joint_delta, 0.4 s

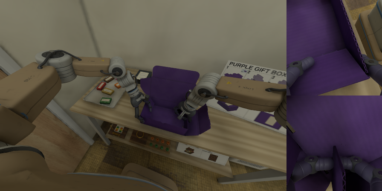R joints 96 2 -113 69 -60 3 98, 488 -77 3, 18 9 -98, 46 87 17, 0, tips 0 -8 126, 0 7 129. L joints 92 31 -101 91 -55 21 141, 402 111 50, -13 -51 -85, -97 22 1, 67, tips 0 45 146, 0 -39 146. Torso joints 428. Base. Head 19 45. Camera 104 28 519, 67 23 -71, 33 -94 0

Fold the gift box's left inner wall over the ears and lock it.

R489498495497506495499500t500512495i500476484 L560434445471439522370502t500499500i500497500 B500500500 E499500
